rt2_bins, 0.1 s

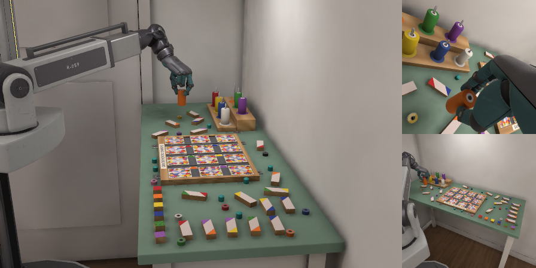R 466 475 124, 0 -1 -100, 94 -34 0, 24, tips 15 26 122, 24 65 123, 6 67 122, -8 29 66, -17 31 58. Base. Camera 814 -1173 557, -16 93 -34, 99 17 0

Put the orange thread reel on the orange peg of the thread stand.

0 141 141 134 128 129 136 229 128 127 129 128 128 128 128 128 128 128 128 128 128 128 128 128 128 128
